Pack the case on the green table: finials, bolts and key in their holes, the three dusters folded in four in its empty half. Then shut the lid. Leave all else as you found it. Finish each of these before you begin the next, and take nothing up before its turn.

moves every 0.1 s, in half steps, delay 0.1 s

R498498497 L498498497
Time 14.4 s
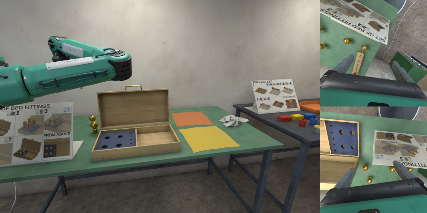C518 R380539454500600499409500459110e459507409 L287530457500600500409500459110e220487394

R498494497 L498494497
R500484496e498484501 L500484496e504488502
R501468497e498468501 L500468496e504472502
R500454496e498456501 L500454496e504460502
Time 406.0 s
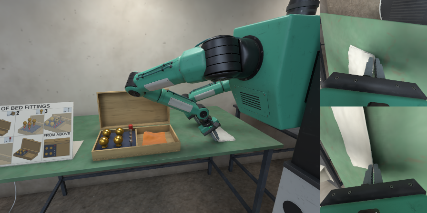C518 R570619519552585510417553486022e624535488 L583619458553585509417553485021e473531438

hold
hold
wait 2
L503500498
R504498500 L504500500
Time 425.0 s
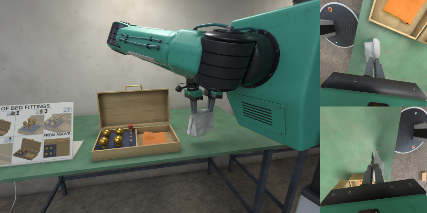C518 R568575462490599497533500406008e663508488 L545575454510599503467500595005e465483412

hold
hold
hold
hold
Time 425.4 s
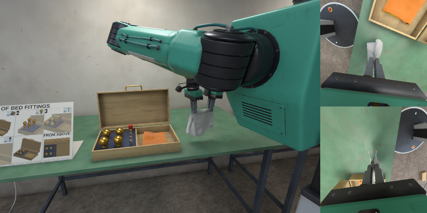C518 R568575462490599497533500406008e663508488 L545575454510599503467500595005e465483412

hold
hold
hold
hold
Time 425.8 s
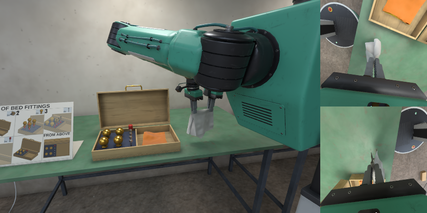C518 R568575462490599497533500406008e663508488 L545575454510599503467500595005e465483412

hold
hold
hold
hold
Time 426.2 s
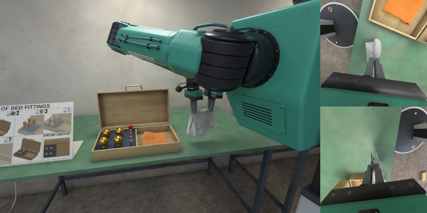C518 R568575462490599497533500406008e663508488 L545575454510599503467500595005e465483412

hold
hold
hold
hold
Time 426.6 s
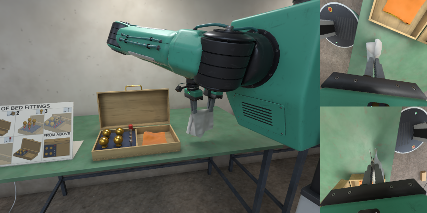C518 R568575462490599497533500406008e663508488 L545575454510599503467500595005e465483412

hold
hold
hold
R501502497499500506500 L501498497499500503500
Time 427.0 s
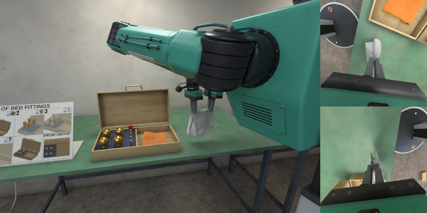C518 R568575462490599497533500406008e663508488 L545575454510599503467500595005e465483412

R500506496496500509500 L501498497497500507500
R500510496495502515500 L503496498496502512500
R500514496494502520500 L503494498496502517500
R500516496493502526500 L503494498495502518500
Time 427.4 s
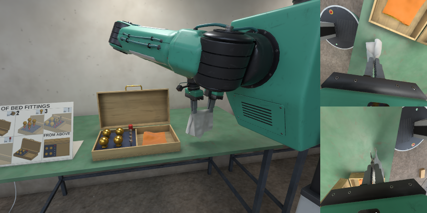C518 R568577462482598494532500405008e669512486 L545575454504600501468500595005e470481415

R498518494492502529500 L503494498496502519500
R497518492490502530500 L502494499494502520500
R496518493490502530500 L503494498494502520500
R495518492492502529500 L503494498494502520500
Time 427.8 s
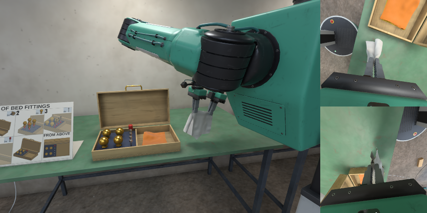C518 R567581461463592488531500405008e680519482 L546574454490599497470500595005e478478420

R493516493492502529500 L501494497494502520500
R490514492492502529500 L501494497494504520500e548484524
R490514492492502529500 L501494497494502520500
R489516490492502529500 L502494496495502522500
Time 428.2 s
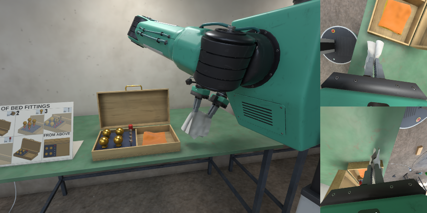C518 R566584460445582484529501404008e689526477 L546573454475597493472500596005e487474425

R490516492490502530500 L501494497493502523500
R487514491490502530500 L501494497492502521500
R486514492492502529500 L501494497494502520500
R486512492493502526500 L502494496496502519500
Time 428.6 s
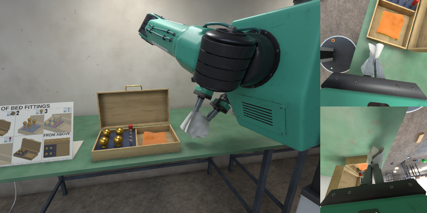C518 R564588459429567480527500404008e695532473 L547573454460591489473500596005e497473429

R489510490493502523500 L502494496496502517500
R493508493496502519500 L501494497497502514500
R494506494497500514500 L499496498498502511500
L499498498499500506500
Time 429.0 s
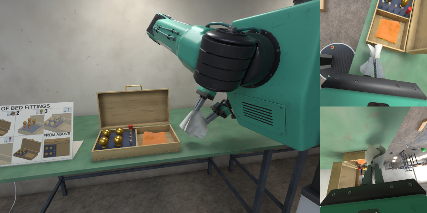C518 R562590458419555479526500403008e697537470 L547572454450586487474500597005e503473432

hold
hold
hold
hold
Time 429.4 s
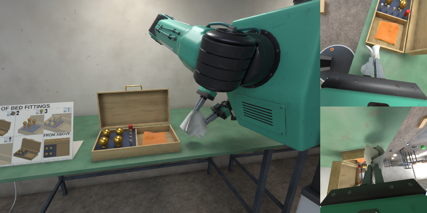C518 R561590458418553478526500403008e697537470 L547572454449585487474500597005e504473432

R498498494 L500498496
R498496494e496494505
hold
L498498497
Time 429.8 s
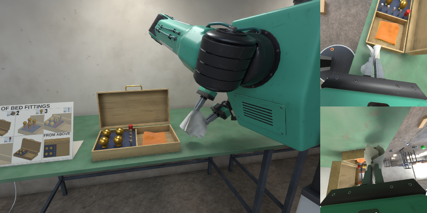C518 R561590458418553478526500403008e697536470 L547572454449585487474500597005e504473432

hold
hold
hold
hold
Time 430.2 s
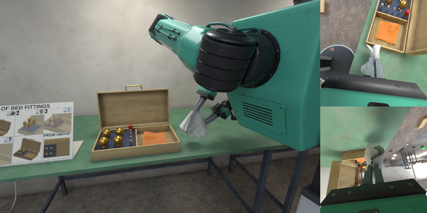C518 R561590458418553478526500403008e697536470 L547572454449585487474500597005e504473432

hold
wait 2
R509496499502502496500 L507498500501500497500
R522492505504502491500 L518498505501502494500
R535486511504502483500 L530498510502502489500
